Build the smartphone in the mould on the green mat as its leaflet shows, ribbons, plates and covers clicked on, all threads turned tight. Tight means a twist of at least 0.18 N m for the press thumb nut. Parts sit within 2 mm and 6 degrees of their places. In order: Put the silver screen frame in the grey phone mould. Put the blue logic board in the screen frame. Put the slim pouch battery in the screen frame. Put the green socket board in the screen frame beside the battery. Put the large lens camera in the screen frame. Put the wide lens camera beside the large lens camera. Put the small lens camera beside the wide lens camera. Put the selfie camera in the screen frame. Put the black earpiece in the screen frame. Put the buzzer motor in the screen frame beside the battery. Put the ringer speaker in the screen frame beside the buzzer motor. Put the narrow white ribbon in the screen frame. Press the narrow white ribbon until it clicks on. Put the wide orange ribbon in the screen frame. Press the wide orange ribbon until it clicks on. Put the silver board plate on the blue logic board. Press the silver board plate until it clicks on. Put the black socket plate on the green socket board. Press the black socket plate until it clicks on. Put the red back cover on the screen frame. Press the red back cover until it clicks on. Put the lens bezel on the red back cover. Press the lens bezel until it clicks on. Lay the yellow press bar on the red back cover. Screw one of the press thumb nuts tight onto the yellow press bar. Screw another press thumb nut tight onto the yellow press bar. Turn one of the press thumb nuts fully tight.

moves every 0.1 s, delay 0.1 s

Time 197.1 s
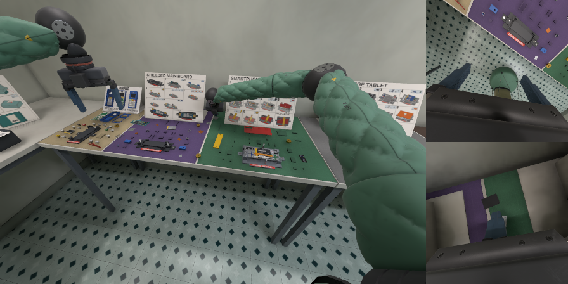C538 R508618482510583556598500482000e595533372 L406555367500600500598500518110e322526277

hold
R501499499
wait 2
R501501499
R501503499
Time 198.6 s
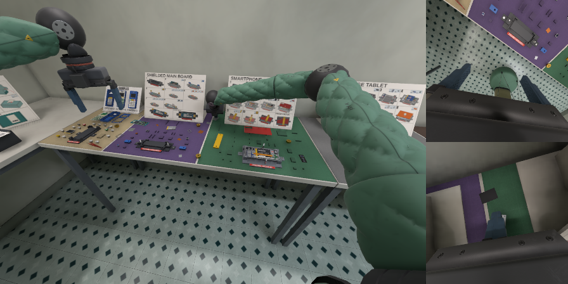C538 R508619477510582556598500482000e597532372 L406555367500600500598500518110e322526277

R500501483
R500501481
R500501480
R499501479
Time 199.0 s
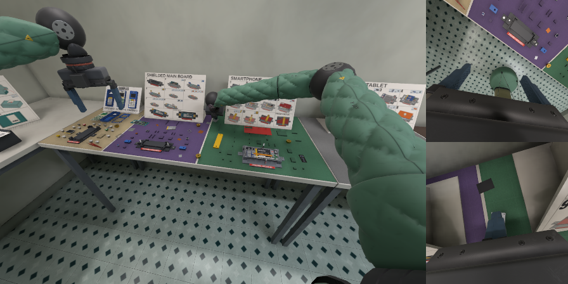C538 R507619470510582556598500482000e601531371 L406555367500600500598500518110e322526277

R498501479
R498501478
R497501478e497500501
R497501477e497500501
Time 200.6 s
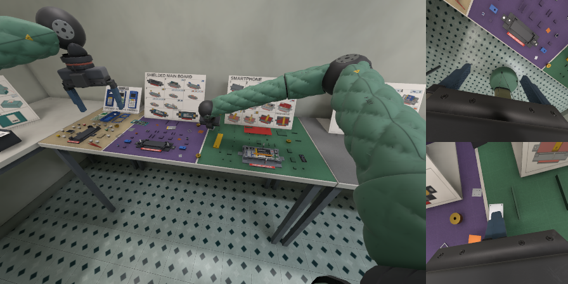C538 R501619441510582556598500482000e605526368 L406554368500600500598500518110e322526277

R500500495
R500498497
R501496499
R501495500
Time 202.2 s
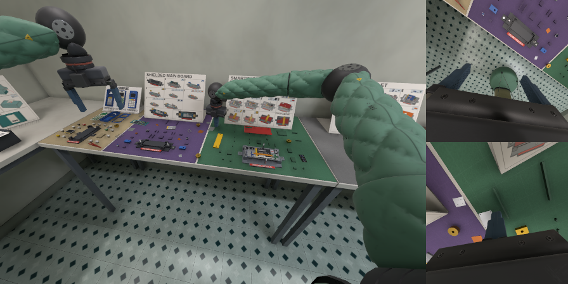C538 R508617441501600502591500458000e609532368 L406554367500600500598500518110e322526277

hold
hold
hold
hold
R499500496500497500500
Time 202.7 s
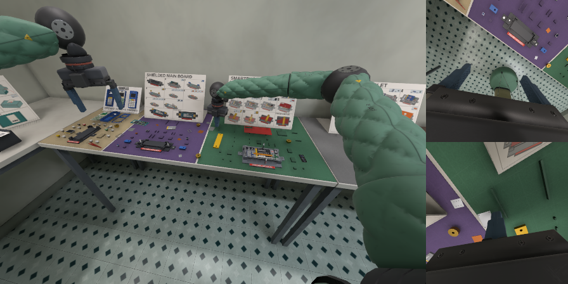C538 R508617442500600500591500458000e609533368 L406554367500600500598500518110e322526277

R497501493500495500500
R497503492500495500500
R498504492500496500500
R499504495
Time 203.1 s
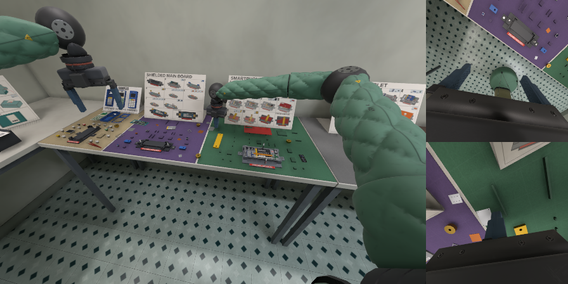C538 R507618439500600500593500463000e609534368 L406554367500600500598500518110e322526277

R500504498
R501503500
hold
R501499499
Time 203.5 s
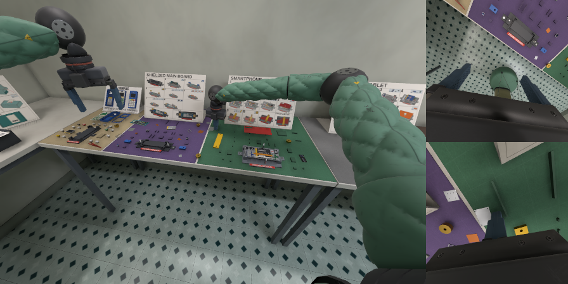C538 R507620439500600500593500464000e609535368 L406554367500600500598500518110e322526277

hold
hold
hold
R501500499
R502502499
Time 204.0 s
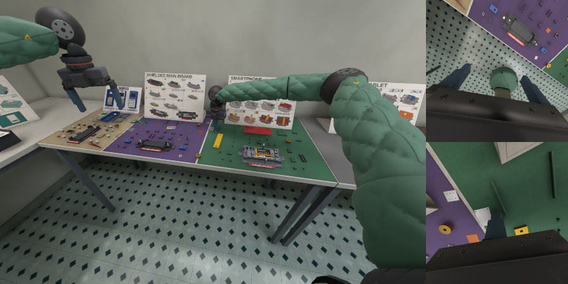C538 R507620438500600500593500464000e609535368 L406554367500600500598500518110e322526277

R501502500500498500500
R498500501500496500500
R496500502500495500500
R495500502500494500500
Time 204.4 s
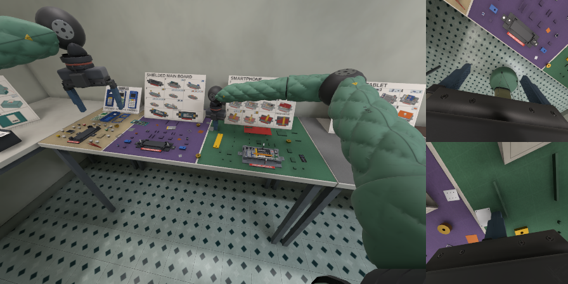C538 R506621439500600500595500469000e608536369 L406554368500600500598500518110e322526277

R495500502500494500500
R496500502500494501500
R496500502500494501500
R496500502501494500500
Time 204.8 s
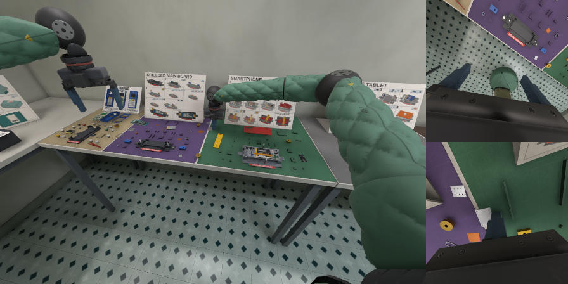C538 R504621440500600500597500476000e606536370 L406554368500600500598500518110e322526277

R496500502501494500500
R497500502500496500500
hold
hold
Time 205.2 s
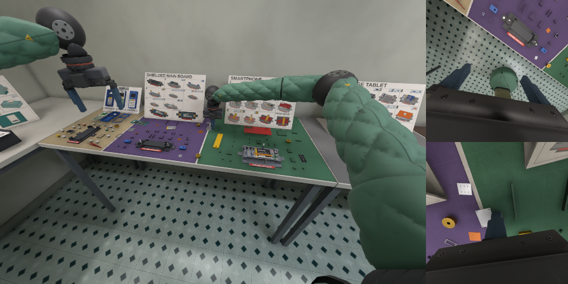C538 R502621441500600500599500483000e604537371 L406554368500600500598500518110e322526277

hold
hold
R501494499
R500489499500502501500
R500483499498510501500
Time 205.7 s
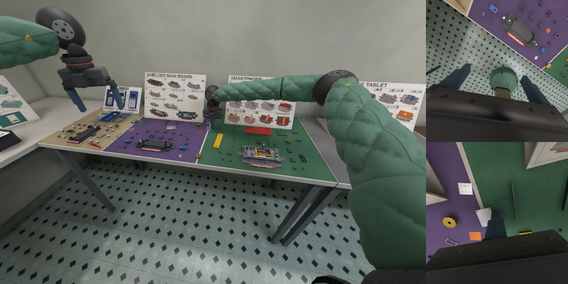C538 R502619441500600500598500482000e604536370 L406554368500600500598500518110e322526277

R499481499495519501540e489496503
R497486499492530504540e489500504
R496492500491541506540
R496497501490547508529
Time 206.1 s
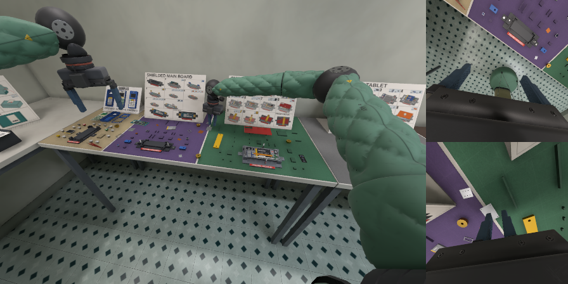C538 R501614441493599491582500443040e604534370 L406555367500600500598500518110e322526277

R496498501491549510500
R496499500493550512500e516511496
R495498499495547512500e519505493
R495500500497544512500e517505494
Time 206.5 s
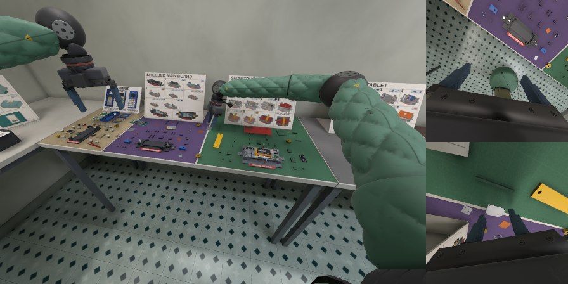C538 R498614442471595493523500403050e612536367 L406554367500600500598500518110e322526277

R496503500499537510500e515504494
R498504500500524507500e507502497
R499504499501513504500e501504500
R500502499501506502500
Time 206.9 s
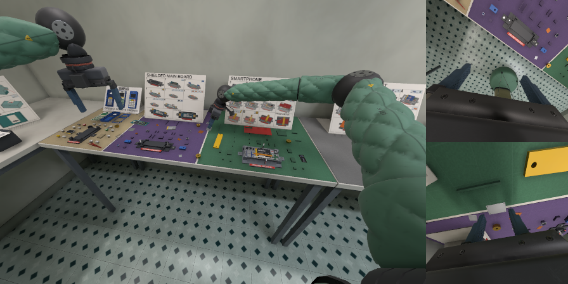C538 R497616442460592506485500401050e617536365 L406554367500600500598500518110e322526277

hold
R501498499
hold
hold
hold
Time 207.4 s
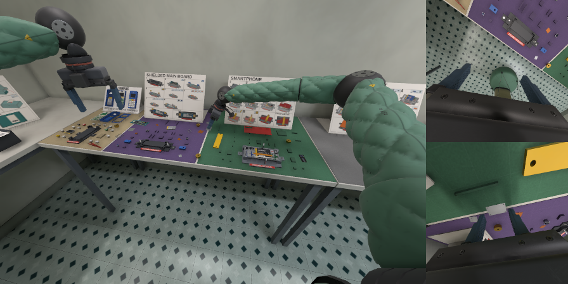C538 R496616442460591507482500402050e619536365 L406554367500600500598500518110e322526277

R498501500
R495503500
R495505500
R496506499
R498505499
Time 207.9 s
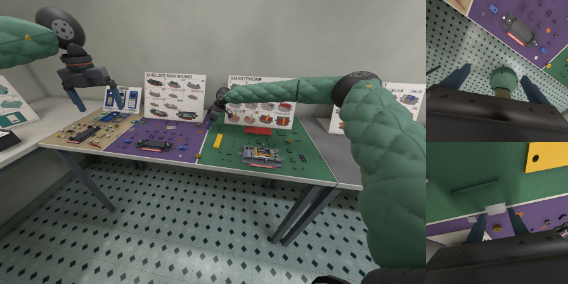C538 R494618442460591507482500402050e616537366 L406554367500600500598500518110e322526277

R500503499
R501502499
R501501499
hold
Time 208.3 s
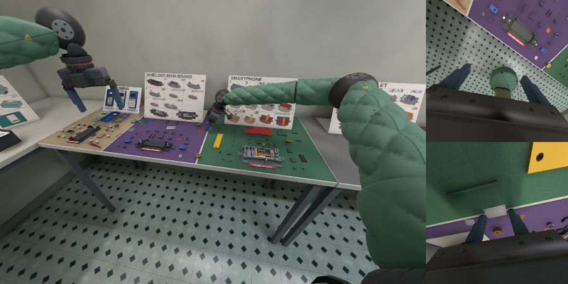C538 R494620442460591507482500402050e616538366 L406554367500600500598500518110e322526277

hold
R501498500500500500497
hold
hold
R501499499500500500497
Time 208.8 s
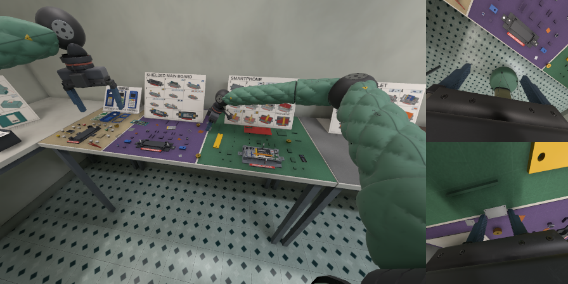C538 R494620442460591507482500402047e616538366 L406554367500600500598500518110e322526277

hold
R501498499500500500497
hold
hold
R501499499
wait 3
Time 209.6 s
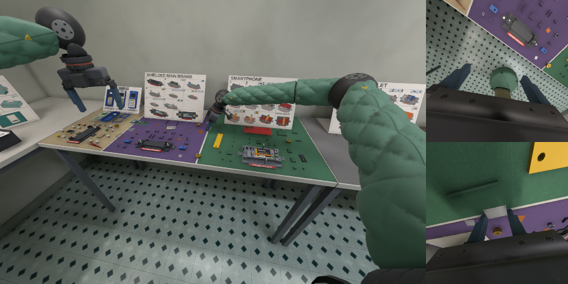C538 R494620442460591507482500402043e616538366 L406554367500600500598500518110e322526277

R501495499
R501490498
R503484496
R507481492
R514481483
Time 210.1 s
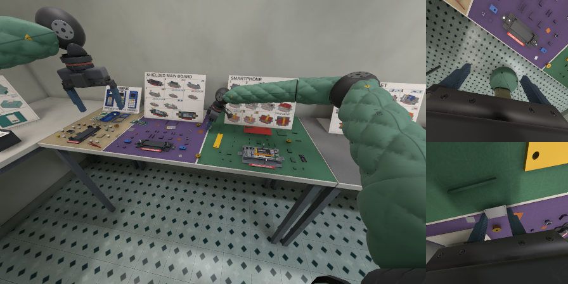C538 R494617442460591507482500402043e617536365 L406554367500600500598500518110e322526277

R521482474e520492489
R529487466e530493483
R534492458e537497478
R538497454e540502475
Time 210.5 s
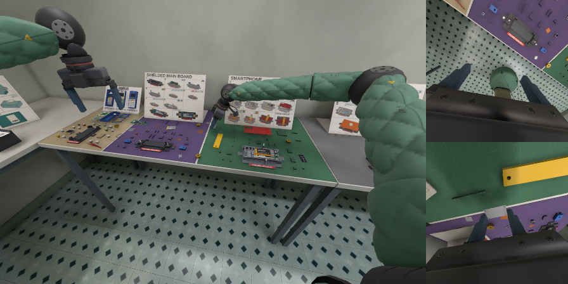C538 R504610430460591508482500402043e633531356 L406555367500600500598500518110e322526277

R540499451e541503472
R540499450e542505469
R540500450e541507467
R540500451e539508465
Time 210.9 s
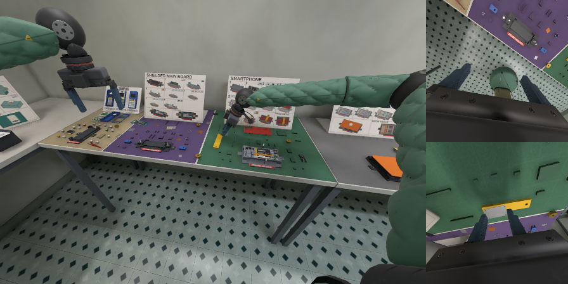C538 R518610412460591508482501402043e648531345 L406555368500600500598500518110e322526277

R540500451e539510462
R538500453e536512462
R535502456e531513464
R528504465e525513470
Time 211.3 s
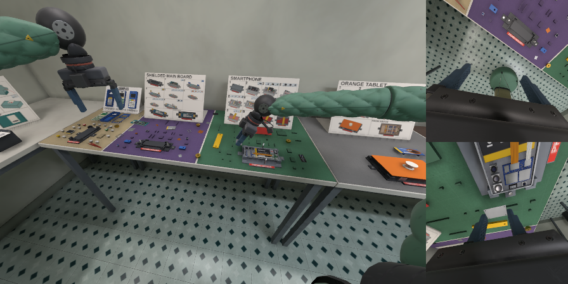C538 R537610389460591508482501402043e670536323 L405554368500600500598500518110e322526277

R520505474e516510479
R512504485
R506504492
hold
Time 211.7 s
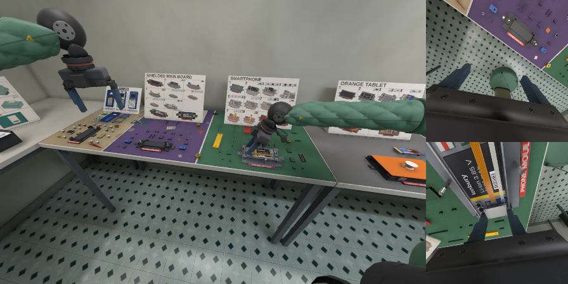C538 R544612380460591508482500402043e675540315 L405554368500600500598500518110e321526278

R500500498
hold
hold
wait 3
R498498499
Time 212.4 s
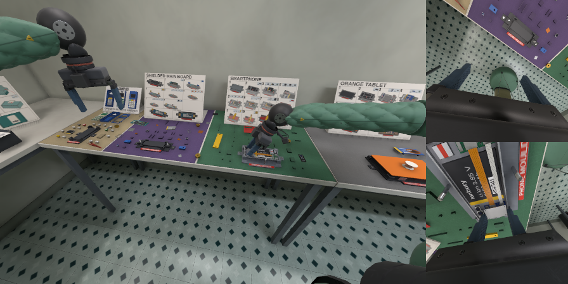C538 R545613380460591507482500402043e675540315 L405554368500600500598500518110e322526278

hold
hold
hold
R500500499
R500502499
